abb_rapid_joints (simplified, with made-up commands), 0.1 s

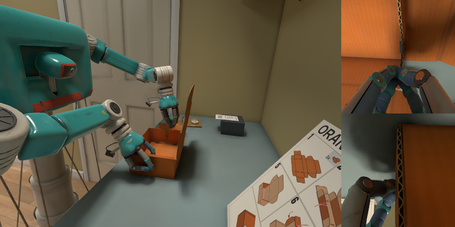R joints 54 26 -79 103 18 -83 46, 459 -63 36, 61 2 -79, 55 71 44, 9, tips 0 -9 121, 15 0 120, 0 13 121, -11 0 122. L joints 52 41 -54 100 58 -84 14, 492 164 98, 22 -12 -97, -66 72 -23, 0, tips 0 4 123, 5 0 126, 0 -4 123, -6 0 122. Torso joints 494. Base. Camera 605 -529 373, -16 94 -30, 98 18 2
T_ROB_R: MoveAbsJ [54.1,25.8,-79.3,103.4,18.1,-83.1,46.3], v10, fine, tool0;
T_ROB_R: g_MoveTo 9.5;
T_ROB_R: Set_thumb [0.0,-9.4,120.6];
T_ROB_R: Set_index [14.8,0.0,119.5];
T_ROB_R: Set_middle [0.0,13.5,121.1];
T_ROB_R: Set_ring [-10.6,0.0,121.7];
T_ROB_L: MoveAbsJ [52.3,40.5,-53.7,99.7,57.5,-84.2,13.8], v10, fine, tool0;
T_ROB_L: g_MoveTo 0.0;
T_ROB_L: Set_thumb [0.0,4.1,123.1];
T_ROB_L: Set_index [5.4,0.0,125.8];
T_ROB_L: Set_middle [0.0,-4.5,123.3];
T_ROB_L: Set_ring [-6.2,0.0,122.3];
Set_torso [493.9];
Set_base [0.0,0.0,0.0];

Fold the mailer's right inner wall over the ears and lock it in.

T_ROB_R: MoveAbsJ [54.1,25.9,-79.5,103.4,17.8,-83.0,46.2], v10, fine, tool0;
T_ROB_R: g_MoveTo 0.0;
T_ROB_R: Set_thumb [-1.0,9.2,106.9];
T_ROB_R: Set_index [-11.0,0.0,100.6];
T_ROB_R: Set_middle [-3.0,-15.5,99.6];
T_ROB_R: Set_ring [20.4,0.0,96.6];
T_ROB_L: MoveAbsJ [52.1,39.5,-54.4,97.0,55.4,-81.6,12.5], v150, fine, tool0;
T_ROB_L: Set_thumb [0.0,-21.9,102.8];
T_ROB_L: Set_index [-33.2,0.0,87.7];
T_ROB_L: Set_middle [0.0,30.3,90.3];
T_ROB_L: Set_ring [26.9,0.0,92.7];
